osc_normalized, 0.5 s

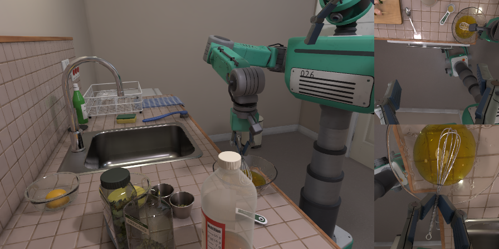R 504 20 995, -6 -9 -99, 84 -54 0, 7. L 485 254 1302, 0 0 -100, 0 -100 0, 116. Base. Camera 953 514 1327, -45 -82 -35, -87 49 -3

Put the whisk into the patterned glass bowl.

[0.009, 0.008, -0.109, -0.004, 0.007, 0.000, 0.49, 0.000, 0.000, 0.000, 0.000, 0.000, 0.000, -1.00, 0.000, 0.000, 0.000]
